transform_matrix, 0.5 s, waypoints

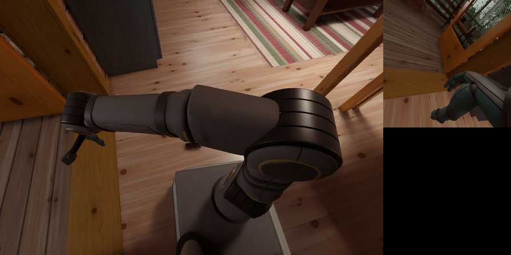R 254 398 552, 0 0 -100, 65 76 0, 52, tips 13 6 105, 20 72 106, 6 71 105. Base. Head -8 60. Camera 5 150 980, 49 -7 -87, -14 -99 0
matrix: -0.763 0.646 -0.001 0.254 0.646 0.763 -0.002 0.398 -0.001 -0.002 -1.000 0.552; gripper: 0.052; thumb: 0.013 0.006 0.105; index: 0.020 0.072 0.106; middle: 0.006 0.071 0.105
base: 0.000 0.000 0.000
head: -0.138 1.049

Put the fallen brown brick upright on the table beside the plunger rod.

matrix: -0.764 0.645 0.000 0.254 0.645 0.764 -0.001 0.399 -0.001 -0.001 -1.000 0.544; gripper: 0.053; index: 0.021 0.071 0.106; middle: 0.005 0.071 0.105
